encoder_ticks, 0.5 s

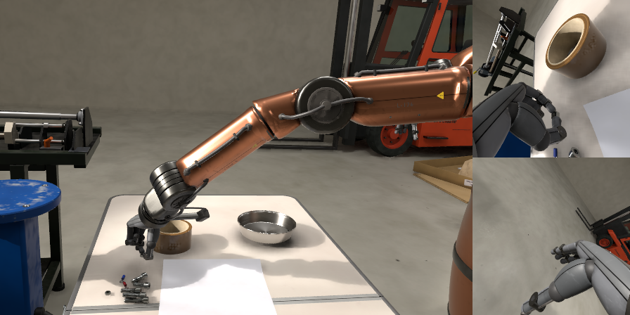R joints -6 53 19 91 89 -39 -96, 594 1 944, 0 0 -100, 100 0 0, 81, tips 13 -10 103, 18 89 104, 3 90 105, -11 90 102. L joints 75 71 -11 40 61 32 -98, 239 796 728, -6 13 -99, -89 -45 -1, 4, tips 15 -25 90, 16 -47 92, 5 -37 55, -8 -34 50. Torso joints 125. Camera -563 754 1153, 95 -18 -24, -17 -98 6
1979,2649,2265,3081,3061,1608,955,81,13,-10,103,18,89,104,3,90,105,-11,90,102,2902,2851,1921,2500,2738,2416,931,4,15,-25,90,16,-47,92,5,-37,55,-8,-34,50,125

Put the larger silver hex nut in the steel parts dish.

1979,2649,2265,3082,3061,1608,955,81,13,-10,103,18,89,104,3,90,105,-11,90,102,2898,2807,1927,2551,2737,2412,921,0,14,-26,89,16,-42,90,5,-38,54,-8,-35,48,125
